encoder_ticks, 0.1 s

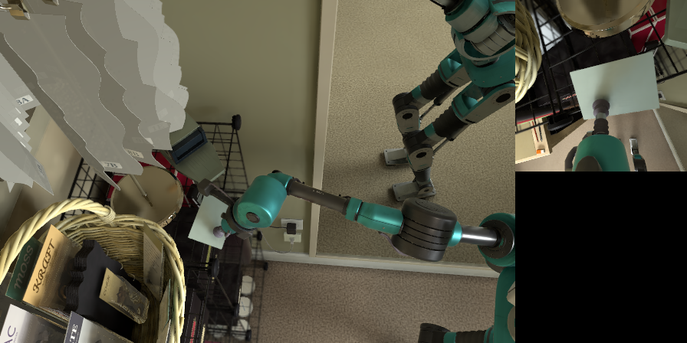R joints 150 -23 144 48 54 56 -12, 686 -31 4, 55 10 -83, 4 -99 -10, 40. Torso joints 412. Camera 428 280 892, 21 -46 -86, -95 -29 -8
3753,1784,3687,2591,2660,2690,1912,40,412

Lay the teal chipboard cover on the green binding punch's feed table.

3750,1783,3688,2595,2661,2683,1910,0,412
